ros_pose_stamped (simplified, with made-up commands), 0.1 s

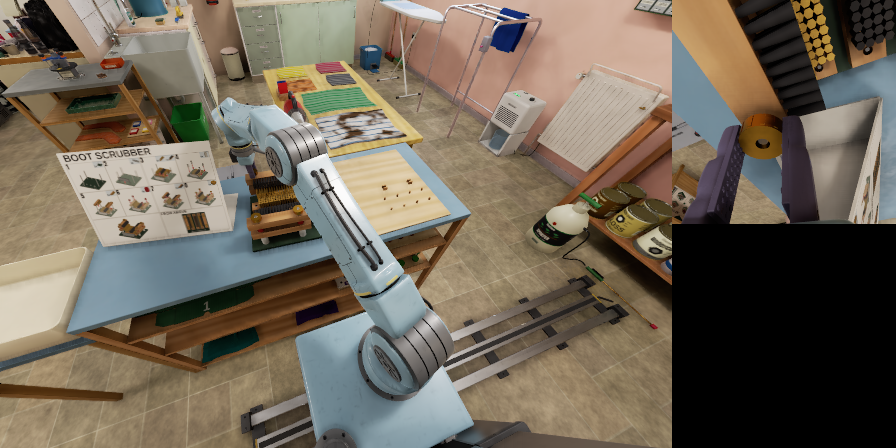R 696 227 149, 0 0 -100, -97 24 0, 27. Base. Head -19 52. Camera 11 160 665, 59 -20 -78, -32 -95 0
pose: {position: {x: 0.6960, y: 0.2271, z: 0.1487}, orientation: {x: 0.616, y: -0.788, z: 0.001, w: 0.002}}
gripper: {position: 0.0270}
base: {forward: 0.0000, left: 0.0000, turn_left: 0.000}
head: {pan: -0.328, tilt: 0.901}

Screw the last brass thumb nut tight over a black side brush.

pose: {position: {x: 0.6996, y: 0.2328, z: 0.1487}, orientation: {x: 0.418, y: -0.909, z: 0.000, w: 0.002}}
gripper: {position: 0.0002}
base: {forward: 0.0000, left: 0.0001, turn_left: 0.000}
